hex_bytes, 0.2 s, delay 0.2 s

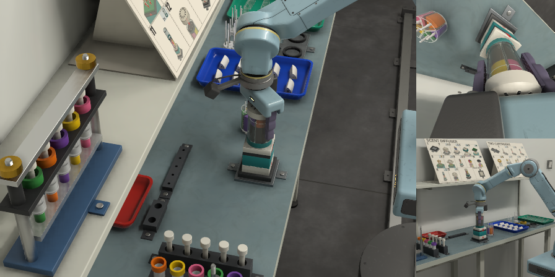R 93 872 1141, 0 100 -1, 47 -1 -88, 56. Camera 1001, 0 63 78, 100 0 0

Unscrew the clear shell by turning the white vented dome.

7788237FE80F7EA3275CA
